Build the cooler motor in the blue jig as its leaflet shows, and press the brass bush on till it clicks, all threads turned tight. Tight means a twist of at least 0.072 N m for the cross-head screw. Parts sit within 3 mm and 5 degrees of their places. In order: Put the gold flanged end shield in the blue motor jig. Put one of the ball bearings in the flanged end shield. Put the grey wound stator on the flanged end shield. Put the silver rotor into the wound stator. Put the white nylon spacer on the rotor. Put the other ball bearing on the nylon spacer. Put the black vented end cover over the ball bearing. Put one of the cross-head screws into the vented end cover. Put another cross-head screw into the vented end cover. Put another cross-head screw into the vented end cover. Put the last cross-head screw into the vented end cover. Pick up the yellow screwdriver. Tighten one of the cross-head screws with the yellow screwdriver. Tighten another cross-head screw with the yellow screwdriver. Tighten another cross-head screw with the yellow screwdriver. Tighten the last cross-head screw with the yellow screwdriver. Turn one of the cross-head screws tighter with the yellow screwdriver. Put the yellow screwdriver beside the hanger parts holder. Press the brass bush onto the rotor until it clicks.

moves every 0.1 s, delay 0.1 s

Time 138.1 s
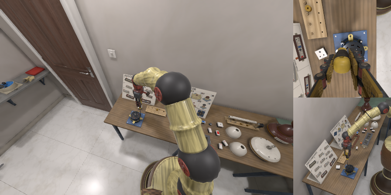C550 R486681380500600499453499411031e521555298

R501500498501558500500
R501500498501558500500
R501500498501559500500
R501500498501559500500
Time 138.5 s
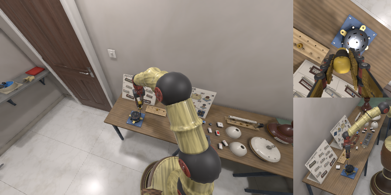C550 R486681379500600499402499479031e522555298

R501500498501558500500
R501500498501558500500
R500500499501559500500
R500500499500559500500
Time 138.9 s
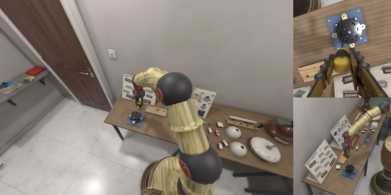C550 R486681379499600500422499562031e522555297

R500500499500558500500
R500500499501558500500
R500500499501559499500
R500500499500559500500
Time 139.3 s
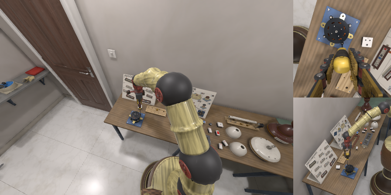C550 R485681379499600500498500600031e522555297

R501500500500558500500
R501500500500554500500
R501497499500530500500
R501495498501502500500
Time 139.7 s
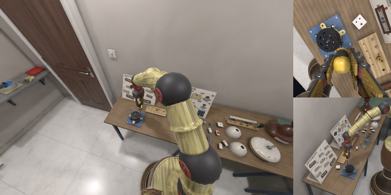C550 R485681379500600500574500567031e521555297

R501495497500474500500
R501497497500453500500
R502498498500444501500
R502498498500443501500
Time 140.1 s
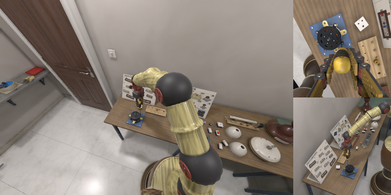C550 R485681379500600501550500587031e522554296

R502498499500443501500
R502498499500443500500
R502498499500444500500
R502498498500444500500
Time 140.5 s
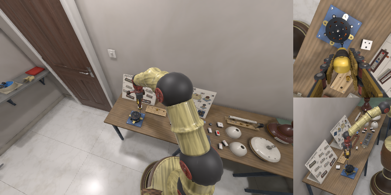C550 R486681379499600500466500594031e522554296

R503498498500443500500
R503497499500443501500
R502497500500443501500
R502498500500443500500
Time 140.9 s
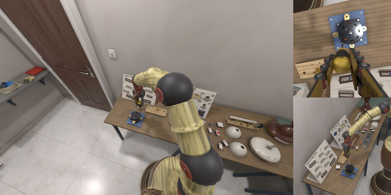C550 R486681379499600499406499535031e523554296

R502498500501443500500
R501498500501443500500
R501498500500443500500
R501498500500443500500
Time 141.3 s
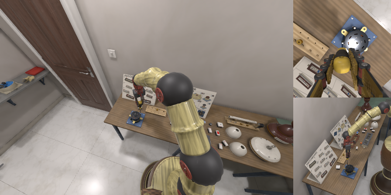C550 R486681379500600499413500451031e522555297

R500498500500444501500
R500498500500444501500
R500498499500443500500
R500498499501443500500
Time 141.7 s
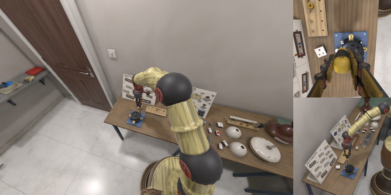C550 R486681380500600499480499402031e522555297

R500498499501443501500
R500498499500447501500
R500500499500467500500
R501502499
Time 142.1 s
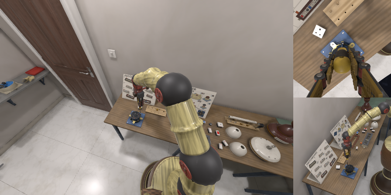C550 R486681380500600500560500420031e522555297

R501502499
hold
hold
R501500499501524500500
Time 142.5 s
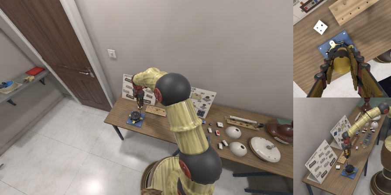C550 R486682380501600500568499426031e521556298

R502500499501549500500
R502500499501558500500
R502500498501558500500
R502500498501558500500
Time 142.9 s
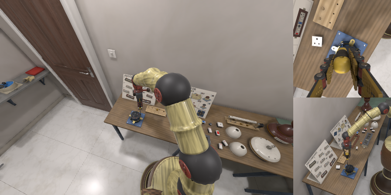C550 R486682380501600499506499400031e521556298

R502500498501559500500
R502500498501559500500
R502500498501559500500
R501500498501559500500
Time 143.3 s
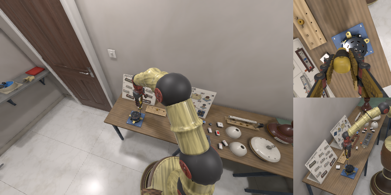C550 R486682379500600499427499431031e522556298

R501500498501559500500
R501500498501559500500
R501500498501559500500
R501500498501558500500
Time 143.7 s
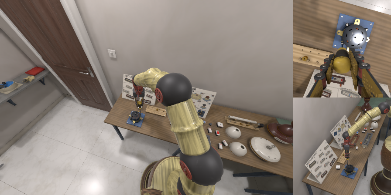C550 R486682379499600499401499512031e522556297

R501500498501558500500
R500500499500559500500
R500500499500559500500
R500500499501559499500
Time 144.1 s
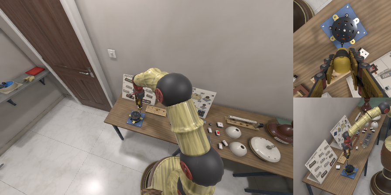C550 R486682379499600499446500584031e522555297

R500500498501559499500
R501500499501559500500
R501500499500558500500
R501500500500558500500
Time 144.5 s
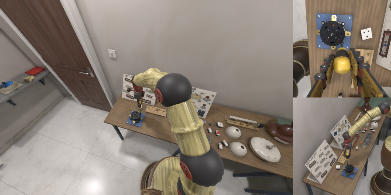C550 R485682379499600500531500595031e522555297

R500500499500554500500
R501497498501531500500
R501495498501502500500
R501495498500473500500
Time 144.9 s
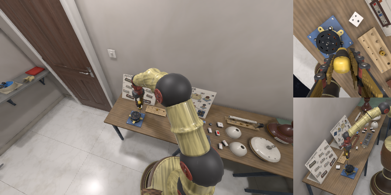C550 R485681379500600501578500563031e522555296

R501497498500453500500
R502498498500445501500
R502498498500443501500
R502498498500443500500
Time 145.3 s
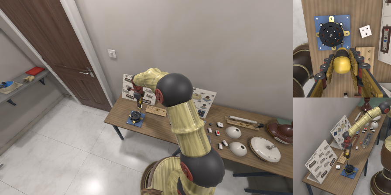C550 R485681379499600501519500598031e522555296

R502498498500443500500
R502498498500443500500
R503498499500444500500
R503498499500444500500
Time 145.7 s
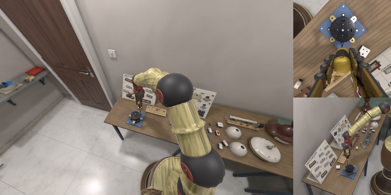C550 R486681378499600500438499578031e522555296

R502498499500443501500
R502498499500443500500
R502497500500443500500
R501498500500443500500
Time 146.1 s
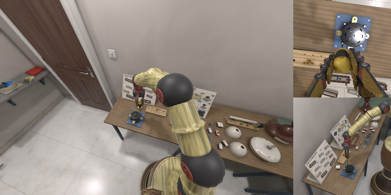C550 R486681379500600499400500503031e522555296

R501498500500443501500
R501498500500443501500
R501498500501443500500
R501498500501443500500
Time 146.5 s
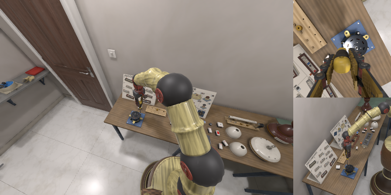C550 R486681379500600499433499426031e522556297

R500497500500443500500
R500498500500444501500
R500498500500444501500
R500498499501443501500
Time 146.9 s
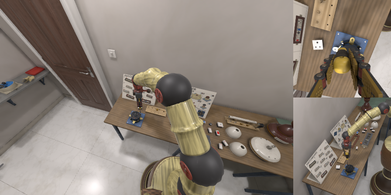C550 R486681380500600499502499400031e522556297

R500498499501447500500
R500500498500467500500
R500502499500488500500
hold
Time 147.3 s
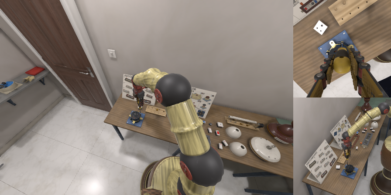C550 R486682380501600500568499427031e522556297

R501500499
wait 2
R501500499501524501500
R502500499501548500500
R502500499501557500500
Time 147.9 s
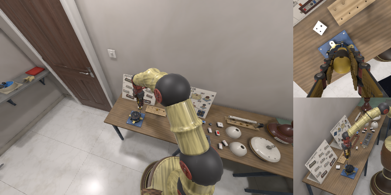C550 R486682380501600499558499418031e521556298

R502500499501558500500
R502500498501558500500
R502500498501557500500
R502500498501557500500
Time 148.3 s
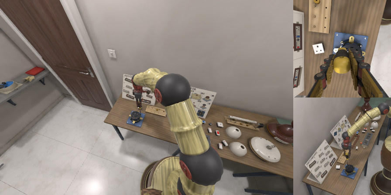C550 R486682380501600499476499403031e522557298

R502500498501558500500
R502500498501558500500
R501500498501558500500
R501500498501558500500
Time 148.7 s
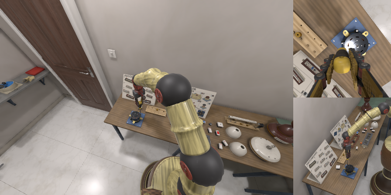C550 R486682379500600499411499455031e522556298

R501500498501557500500
R501500498501557500500
R501500498501558500500
R500500498501558500500
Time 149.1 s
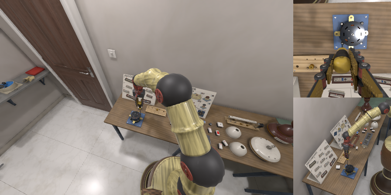C550 R486682379499600499407499538031e522556297

R500500498500557500500
R500500499500557500500
R500500499500558500500
R500500499501558500500
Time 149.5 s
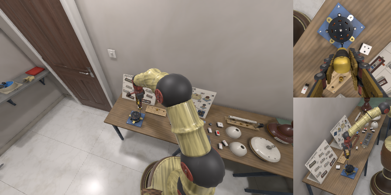C550 R485682379499600500468500595031e522556297

R501500499501557500500
R501500499500557500500
R501500500500554500500
R501500499500534500500
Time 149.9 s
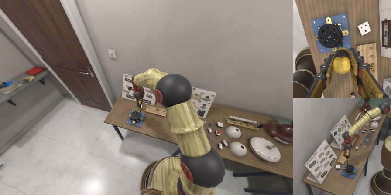C550 R485682379500600500551500586031e522556297

Re496500508
R501500498501503500500
hold
hold
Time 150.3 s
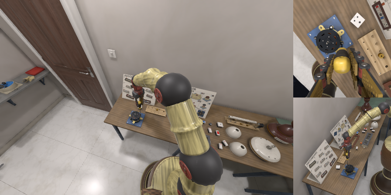C550 R485682379500600501574500567031e521555297

R501497499500496501500
R501493499500493501500
R501481498
R501471498500497500500
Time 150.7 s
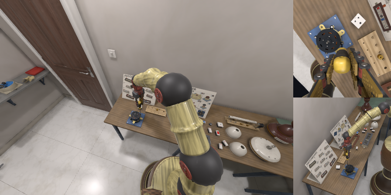C550 R485681379500600500571500571031e522555296

R501475498500491500500
R501488498500483500500
R499493498500469500500
R497491497500457500500
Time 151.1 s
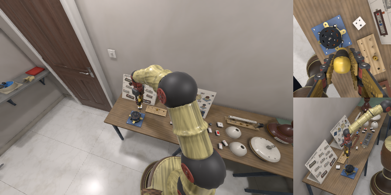C550 R485673379499600501563500578031e523552294

R496490495500451500500
R495491494500448500500
R495493494500447500500
R494494494500447500500
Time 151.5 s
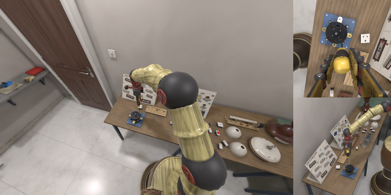C550 R483670377499600500492499600031e523551292

R494495494500446501500
R493495494499446501500
R493496494500447500500
R493496495500447500500
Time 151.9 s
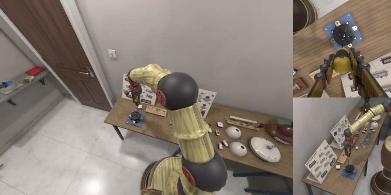C550 R480668375499600500422499562031e522550291

R493497494500446500500
R493497494500446501500
R493497494500447501500
R493497495500447500500
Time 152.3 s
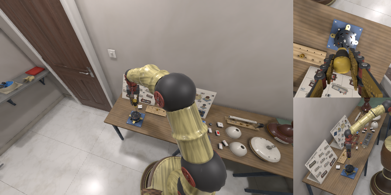C550 R476667374499600499401499486031e521550290

R492498495501447500500
R492499495501447501500
R492498495500446501500
R492498495500446500500
